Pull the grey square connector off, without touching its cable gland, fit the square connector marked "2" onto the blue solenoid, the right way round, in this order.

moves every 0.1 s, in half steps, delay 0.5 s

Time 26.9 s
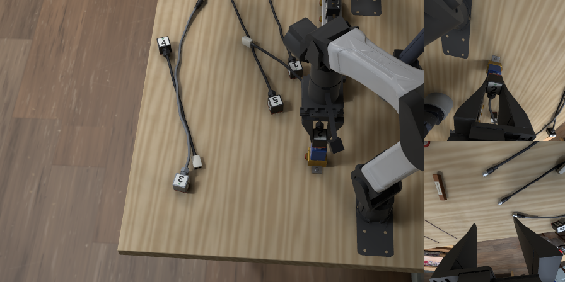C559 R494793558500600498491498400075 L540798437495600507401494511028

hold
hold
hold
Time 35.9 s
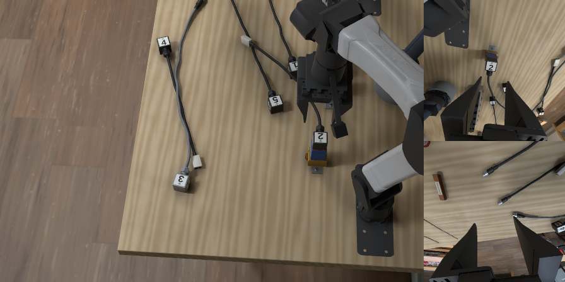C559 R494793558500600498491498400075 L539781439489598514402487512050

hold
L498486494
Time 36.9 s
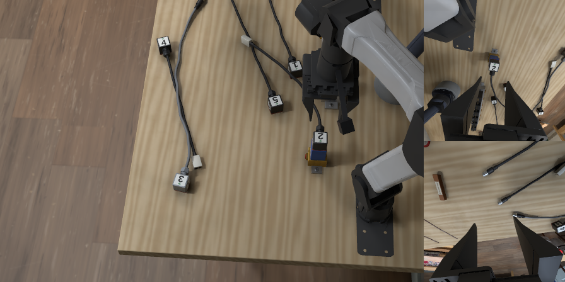C559 R494793558500600498491498400075 L541779437490599510401489512050

hold
hold
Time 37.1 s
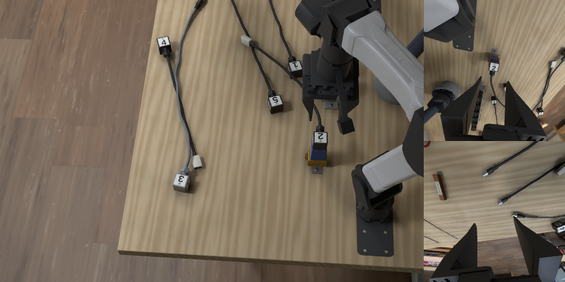C559 R494793558500600498491498400075 L541779437490599510401489512050

done
